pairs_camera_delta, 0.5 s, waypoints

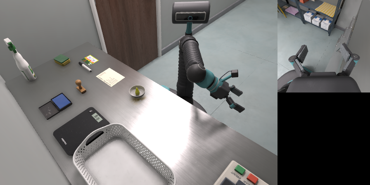R 439 41 835, 85 52 6, -31 60 -73, 96. Camera 730, -10 -71 -70

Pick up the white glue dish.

position x=-88 y=-8 z=-14 rotation rx=+1.4 ry=+3.2 rz=+4.2 grip=-40
